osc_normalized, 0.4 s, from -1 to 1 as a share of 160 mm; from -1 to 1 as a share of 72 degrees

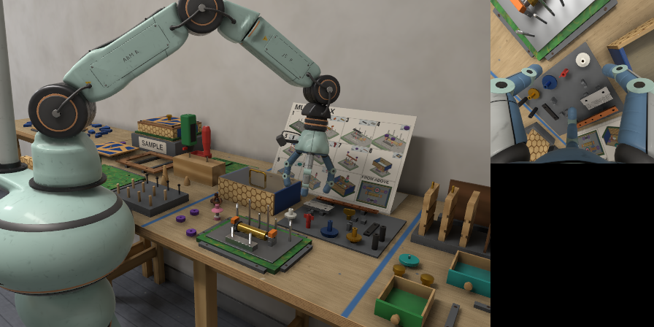R 402 -403 109, -19 0 -98, 90 40 -18, 102, tips 0 -59 146, 51 29 147, -51 29 147. Base. Camera -435 -840 466, 76 58 -30, 61 -79 1

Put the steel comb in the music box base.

[0.300, 0.018, -0.052, -0.059, 0.043, -0.269, -0.43, 0.000, 0.000, 0.000, 0.000, 0.000, 0.000, 0.000, 0.000, 0.000, 0.000, 0.000, 0.000]
